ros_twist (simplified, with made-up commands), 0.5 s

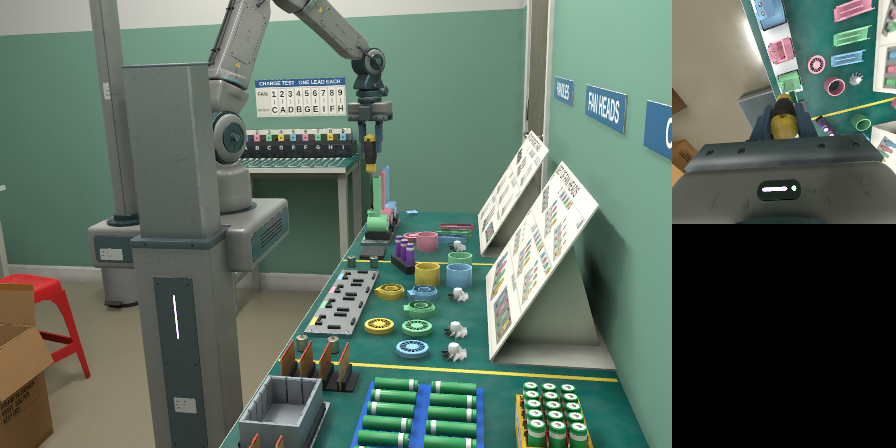R 425 -293 1056, 1 -1 -100, -21 -98 1, 31. Base. Camera -1285 -549 1285, 95 20 -24, 20 -98 -4

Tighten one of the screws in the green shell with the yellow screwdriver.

twist: {linear: {x: -0.007, y: -0.007, z: 0.000}, angular: {x: 0.00, y: 0.00, z: -2.14}}
gripper: {position: 0.000}
cmd_vel: {linear: {x: 0.000, y: 0.000}, angular: {z: 0.000}}
